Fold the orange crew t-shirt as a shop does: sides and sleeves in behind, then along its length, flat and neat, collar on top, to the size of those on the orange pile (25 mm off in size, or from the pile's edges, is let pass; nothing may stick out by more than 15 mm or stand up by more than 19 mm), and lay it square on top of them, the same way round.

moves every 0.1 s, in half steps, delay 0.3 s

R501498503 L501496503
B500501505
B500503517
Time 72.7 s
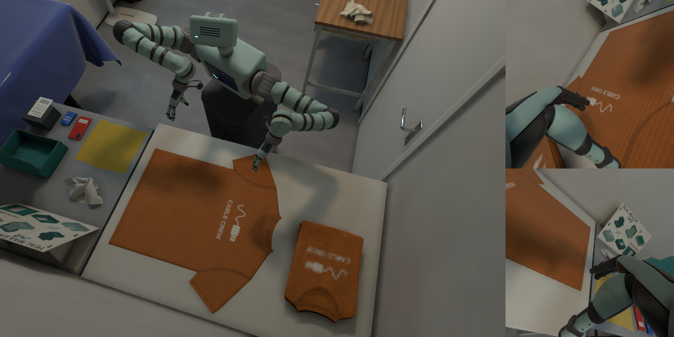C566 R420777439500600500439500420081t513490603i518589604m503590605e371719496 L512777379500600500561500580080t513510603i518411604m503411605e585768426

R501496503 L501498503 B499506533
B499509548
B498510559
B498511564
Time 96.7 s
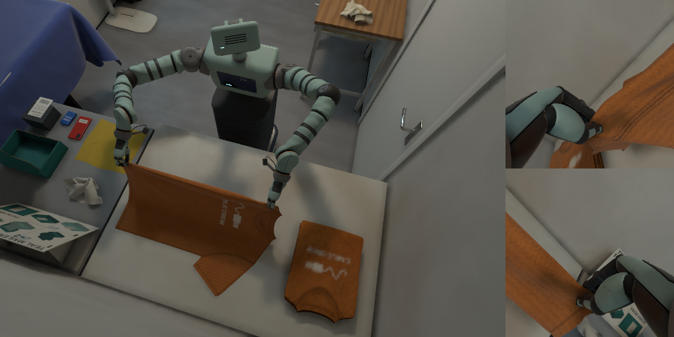C566 R371777373492596474473473408000t513530605i518541605m503540605e361762474 L520777331492596474527527592000t515466604i518453606m504455605e574725423

R501490498 Le494504494
L501496503
hold
hold
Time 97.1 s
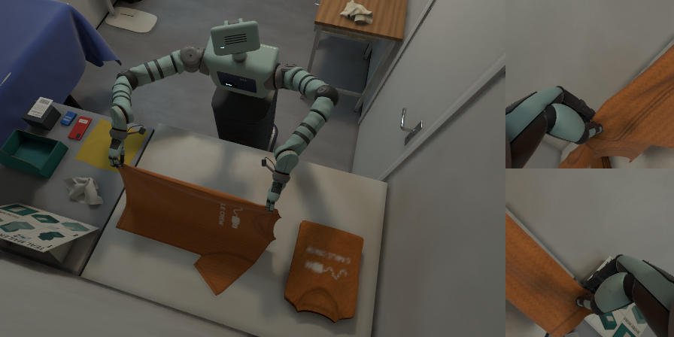C566 R370769368490594467474466410000t513530604i518541605m503540605e362761471 L519769326491594467526535590000t515466604i518453606m504455605e572726422

hold
hold
hold
hold
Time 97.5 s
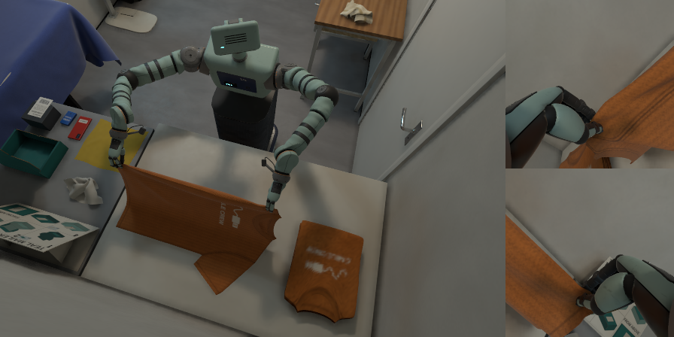C566 R370769368490594467474465410000t513530604i518541605m503540605e362761471 L519769325491594467526535590000t515466604i518453606m504455605e572726422

hold
hold
hold
hold
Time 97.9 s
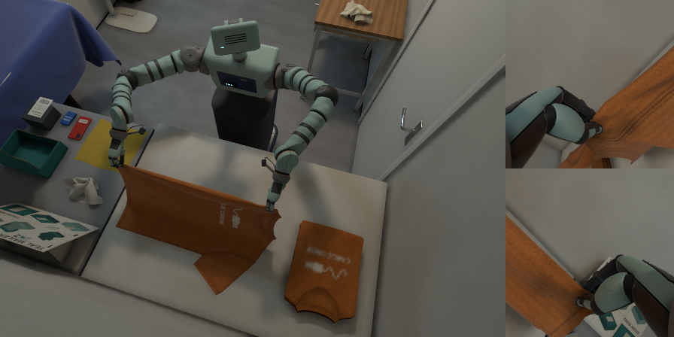C566 R370769368490594467474465410000t513530604i518541605m503540605e362761471 L519769325491594467526535590000t515466604i518453606m504455605e572726422

hold
hold
hold
hold
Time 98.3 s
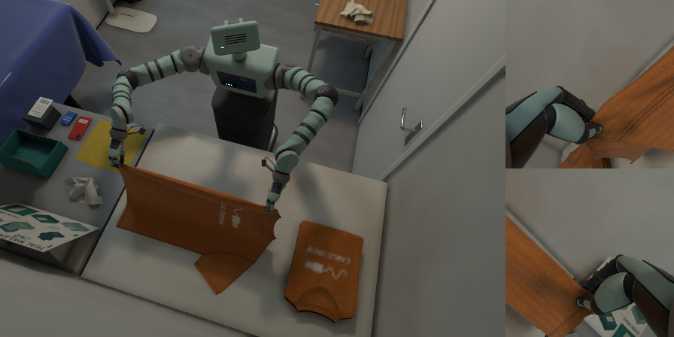C566 R370769368490594467474465410000t513530604i518541605m503540605e362761471 L519769325491594467526535590000t515466604i518453606m504455605e572726422

hold
hold
hold
hold
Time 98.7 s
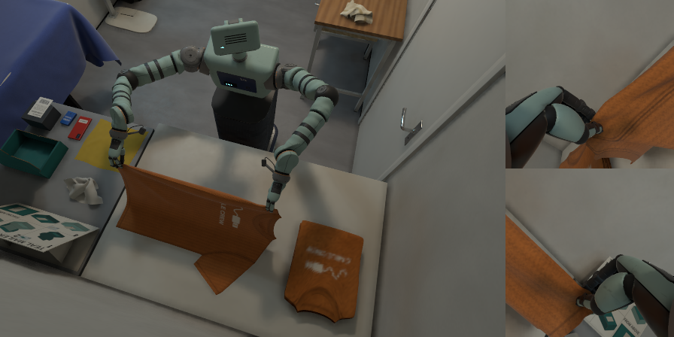C566 R370769368490594467474465410000t513530604i518541605m503540605e362761471 L519769325491594467526535590000t515466604i518453606m504455605e572726422

hold
R501496505 L501496505
R503502515 L505502515
R507508525497500501500 L508506523497500501500
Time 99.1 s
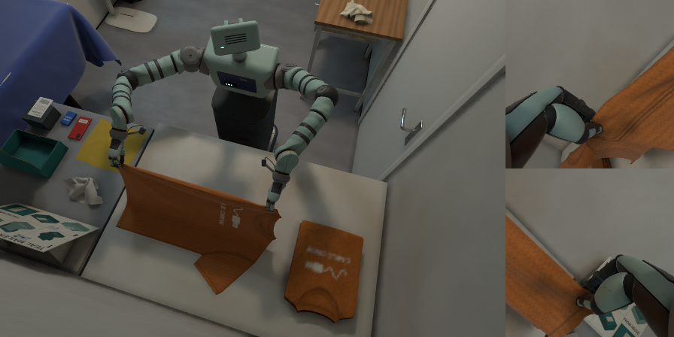C566 R370769368490594467474465410000t513530604i518541605m503540605e362761471 L519769325491594467526535590000t515466604i518453606m504455605e572726422

R507508527 L508508530
R506508529 L508510530499502502500
R508510530 L507510527
R507512527499500502500 L507512527
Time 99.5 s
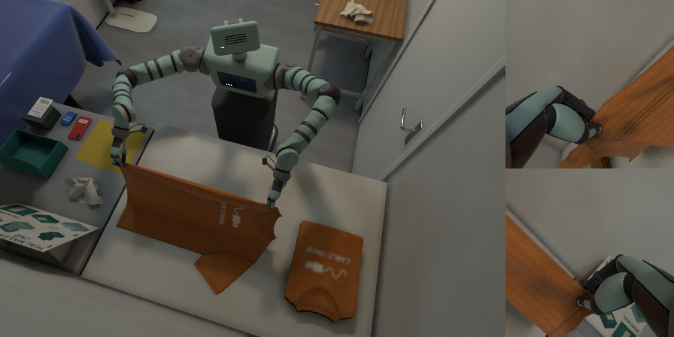C566 R371771371490593466474464410000t513530604i518541605m503540605e361762474 L520770328490593465526536590000t515466604i518453606m504455605e574725423

R506512526 L507512527500500500500
R507512525 L508514526
R507514525 L508516526
R507514525 L507516525
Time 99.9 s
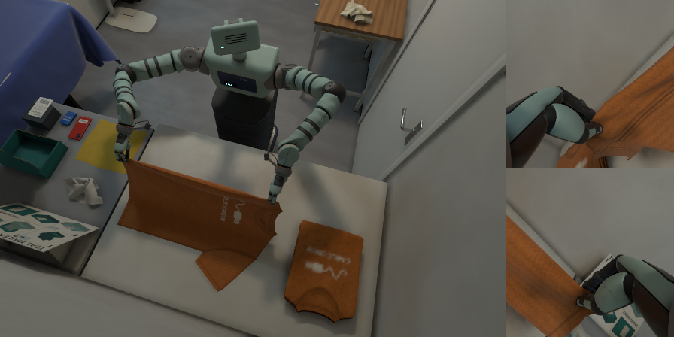C566 R372774377489593465474463411000t513530604i518541605m503540605e358762480 L521773334489593465526537589000t515466604i518453606m504455605e579726426

R507514525498500499500 L507514525498500499500
R508514523 L508514523
R507514525 L508514523
R507516525 L507516525
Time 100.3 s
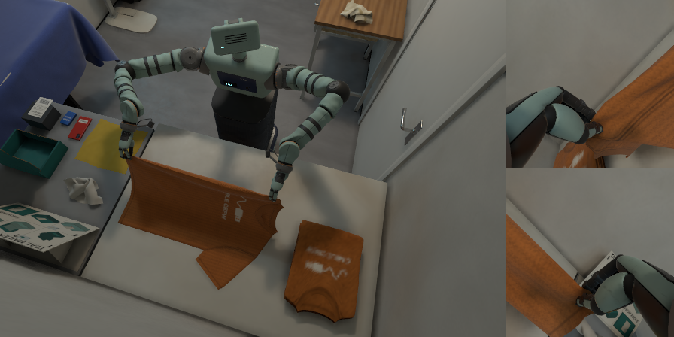C566 R374777382489593464474463411000t513530604i518541605m503540605e357762485 L523777339490593465526537589000t515466604i518453606m504455605e584727427

R508516523 L507518525499500502500
R505518524 L508520523
R507520525 L508520523
R507520525 L507520525
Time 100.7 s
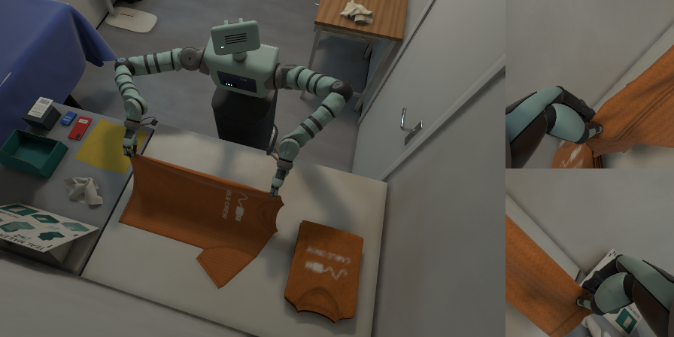C566 R375782386489593464474462411000t513530604i518541605m503540605e355763490 L524781344490593464526538589000t515466604i518453606m504455605e587728429

R507520525 L507520525
R507520525499500502500 L508520523
R508520523 L509520524
R508520523 L507520525
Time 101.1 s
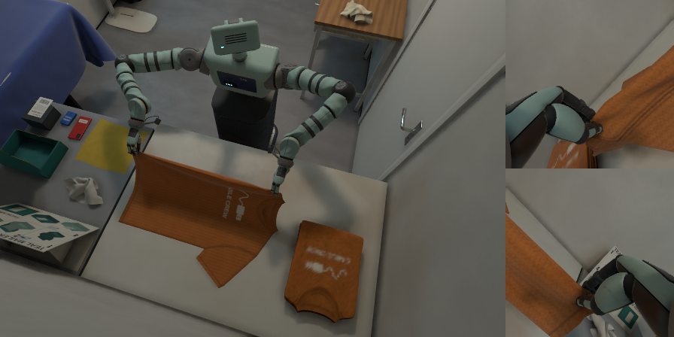C566 R377787391489593464474462411000t513530604i518541605m503540605e354762494 L525786349489592463526538589000t515466604i518453606m504455605e591731431

R506520522 L508522523
R504522521 L507522520
R506522522498500499500 L506520522497500501500
R506520522 L506520522
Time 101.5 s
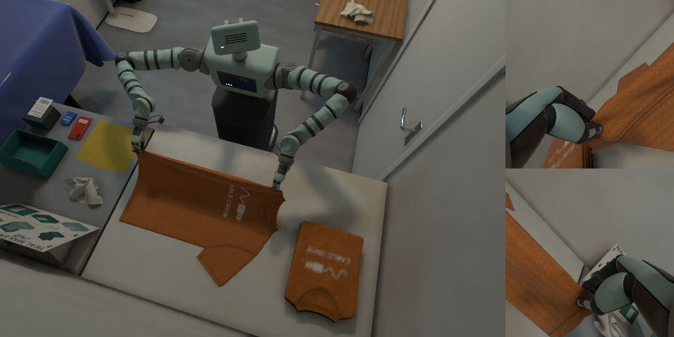C566 R378791395489592463474462411000t513530604i518541605m503540605e354763499 L527791353489592463526538589000t515466604i518453606m504455605e594733432

R506520522e499496513 L507520520
R504520521 L507522520
R506520522 L506522522
R505522519 L505520519
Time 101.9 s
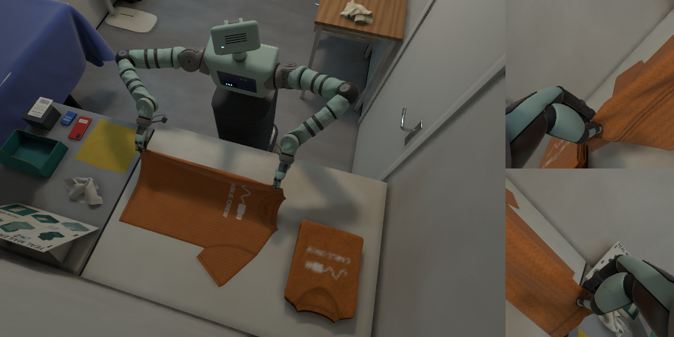C566 R379797400489592462474461412000t513530604i518541605m503540605e354763502 L528797358489592462526539588000t515466604i518453606m504455605e596735433

R503510511 L505510512
R501500505
hold
hold
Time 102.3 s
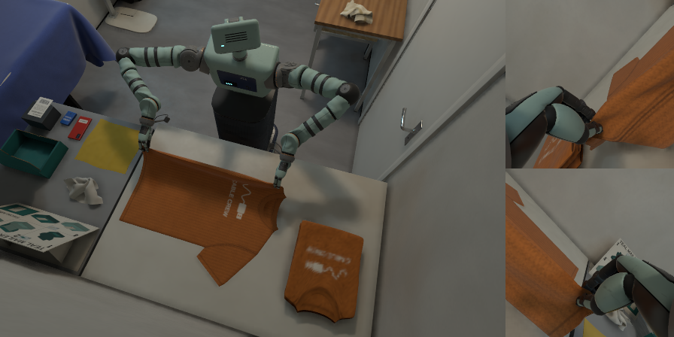C566 R380802404489592462474461412000t513530604i518541605m503540605e354762505 L529802361489592462526539588000t515466604i518453606m504455605e597736433

hold
hold
hold
L500496500
